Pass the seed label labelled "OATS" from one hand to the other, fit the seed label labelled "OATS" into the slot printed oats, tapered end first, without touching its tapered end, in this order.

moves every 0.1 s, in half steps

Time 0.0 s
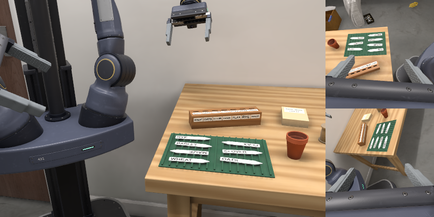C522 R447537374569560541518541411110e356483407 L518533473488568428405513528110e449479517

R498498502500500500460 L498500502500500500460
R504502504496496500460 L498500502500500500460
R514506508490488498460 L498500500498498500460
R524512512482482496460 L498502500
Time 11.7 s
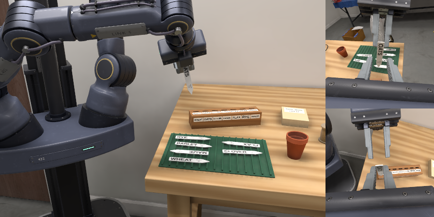C522 R516548447514568572597477503015e429514407 L516550456512542410403524498032e445481521

L500510474514492502500
L503516462514492502500
L503520462508496500500
L503518470504498500500
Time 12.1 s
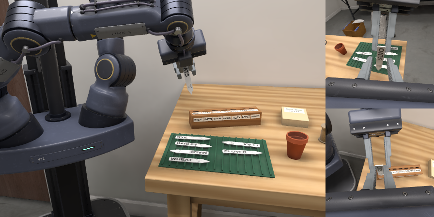C522 R515548447514568572597477503015e429514407 L517553449515549414403523496032e446480520

L502512480
R496498502
L496500498
hold
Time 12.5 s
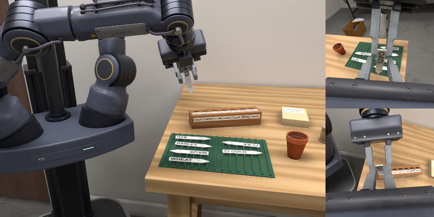C522 R515548448514568572597477503015e429514407 L517555446516550415403523495032e449480520

hold
L498498500500500500468
hold
hold
hold
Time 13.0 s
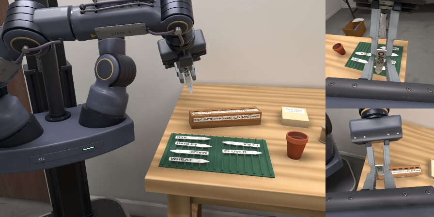C522 R515548448514568572597477503015e429514407 L517555446516550415403523495017e449480520

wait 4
R498498502500500500517
hold
hold
hold
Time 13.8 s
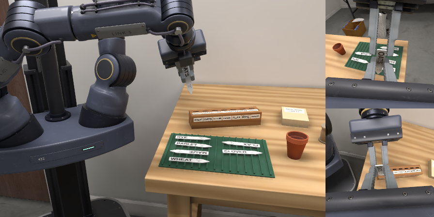C522 R516548448514568572597477503027e429514407 L517555446516550415403522495015e449480520

hold
hold
R496492492
R492480480
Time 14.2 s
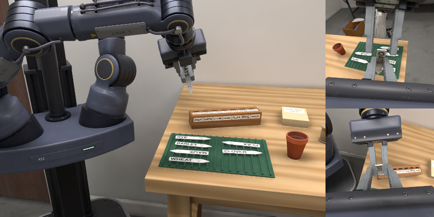C522 R515547447514568572597477503032e429514407 L517555446516550415403522495015e449480520

R482466472 L506500508500500502500
R466456475 L520506518498498510500
R456460493 L537514531496496516500
R452478519 L549522539496494522500
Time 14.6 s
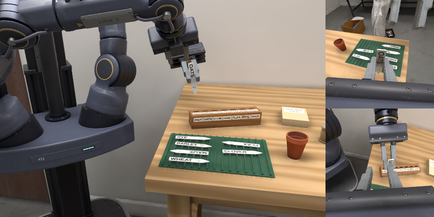C522 R509540443514568572597477503032e424510404 L523557450513550414401515493015e455478518

R457492533 L553530541496496524500
R465496529 L547536537498496520500
R476498520 L534538527498496514500
L518538516498496508500
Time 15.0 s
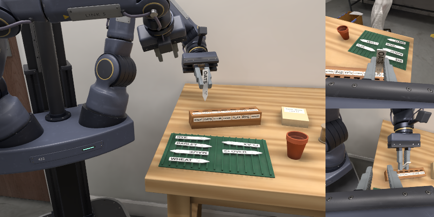C522 R503539448514568572597477503032e417503403 L532565457509549413400501490015e474477508

L506530506
L500522502
L496514502
hold
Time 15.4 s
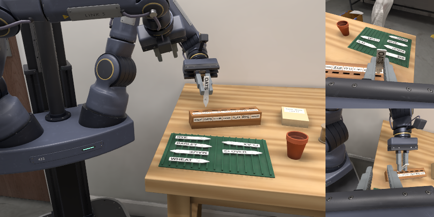C522 R503539449514568572597477503032e417503403 L532570458509549413401500490015e481478504

hold
L498498500
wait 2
L498502500502502502500
L498508500
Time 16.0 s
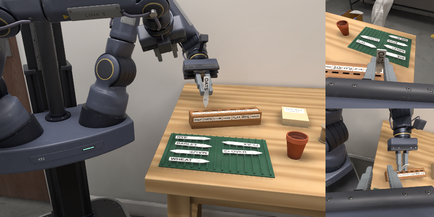C522 R503539449514568572597477503032e417503403 L533570458509549413400500490015e481478503

L498512500
L498512502
L498512502
L498514502
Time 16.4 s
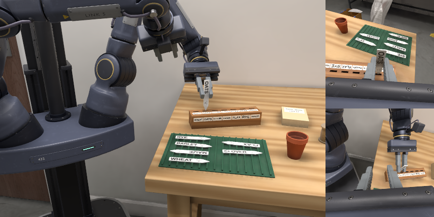C522 R503539449514568572597477503032e417503403 L533573457508550414400500491015e485478501

L498510502
hold
hold
L496498500
L496500500
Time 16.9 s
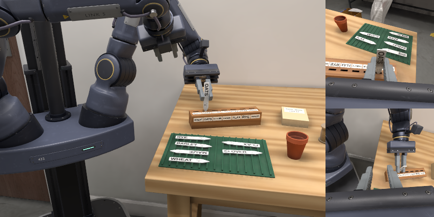C522 R503539449514568572597477503032e417503403 L533574458508550414400500491015e486479500

L498510500
L498520502
L498528500
L498528500
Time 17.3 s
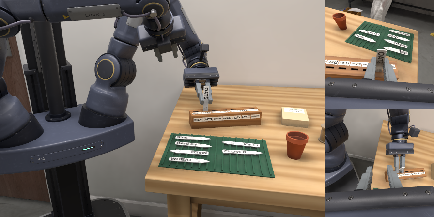C522 R503539449514568572597477503032e417503403 L533578458508550414400499491015e491480498

L498524500
L498516502
L496508502
hold
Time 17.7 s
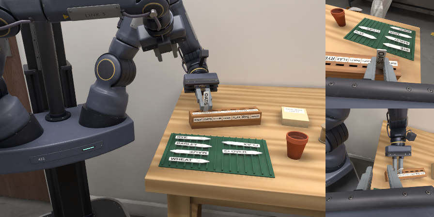C522 R503539449514568572597477503032e417503403 L533582458508550414400500491015e496482495

L496502500502500500500
hold
hold
L498502500502500502533
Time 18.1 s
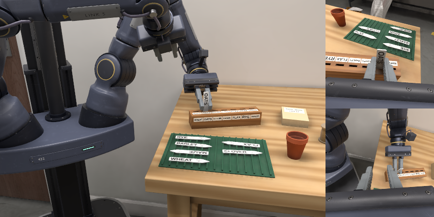C522 R503539449514568572597477503032e417503403 L533582458508550414400500491015e496482495

hold
hold
L496502502500500500500
hold
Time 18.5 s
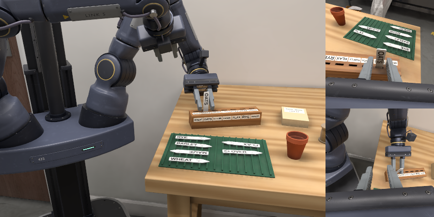C522 R503539449514568572597477503032e417503403 L533582458508550414400499491036e496482495

hold
L498496502
L498490512
L496480526
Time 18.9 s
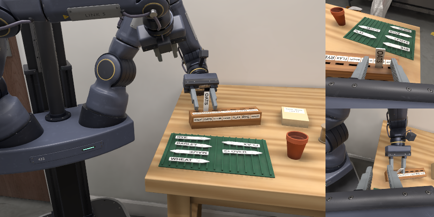C522 R503539448514568572597477503032e417503403 L532582458508550414400499491048e496482495

L493462544
L493446556
L493438552
L493440540
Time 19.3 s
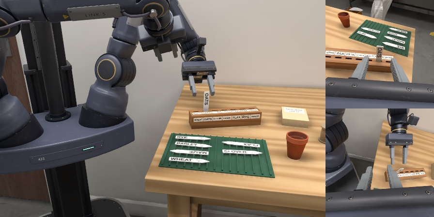C522 R503539449514568572597477503032e417503403 L532572468508550414400499490048e485479501

L496452528
L498462522
L498480512
hold
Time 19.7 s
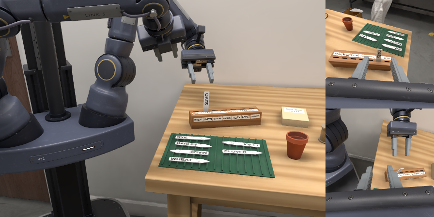C522 R503539449514568572597477503032e417503403 L531565473508550414400499490048e478477505

hold
hold
L496498500
hold
hold
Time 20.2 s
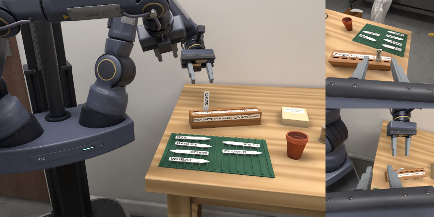C522 R503539449514568572597477503032e417503403 L531565473508550414400499491048e477477505

hold
hold
hold
hold
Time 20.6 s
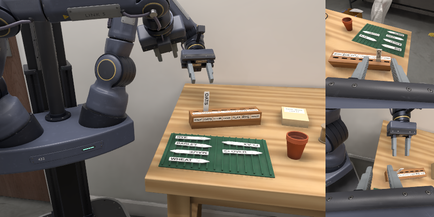C522 R503539449514568572597477503032e417503403 L531565473508550414400499491048e477477505

hold
hold
hold
hold
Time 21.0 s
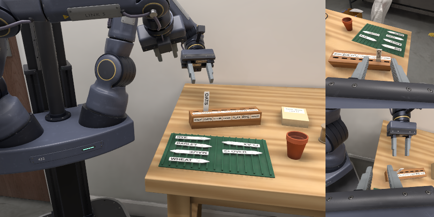C522 R503539449514568572597477503032e417503403 L531565473508550414400499491048e477477505

done
